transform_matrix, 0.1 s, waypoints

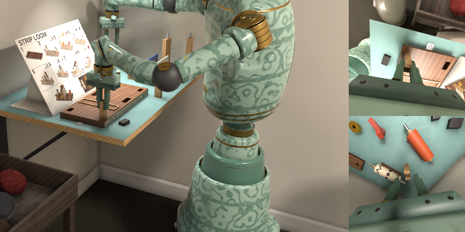R 491 -600 114, -1 0 -100, 96 28 -1, 38. L 544 92 72, 0 0 -100, 87 -50 0, 15. Base. Camera 583 1672 741, -17 -90 -40, -99 15 7
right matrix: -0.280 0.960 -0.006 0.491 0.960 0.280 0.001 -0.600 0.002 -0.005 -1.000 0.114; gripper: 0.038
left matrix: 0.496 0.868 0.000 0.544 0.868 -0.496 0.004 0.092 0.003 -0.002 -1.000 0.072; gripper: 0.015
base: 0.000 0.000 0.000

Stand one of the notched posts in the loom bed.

right matrix: -0.282 0.959 -0.006 0.491 0.959 0.282 0.000 -0.600 0.002 -0.005 -1.000 0.114
left matrix: 0.503 0.864 -0.004 0.544 0.864 -0.503 -0.001 0.092 -0.003 -0.003 -1.000 0.070; gripper: 0.027
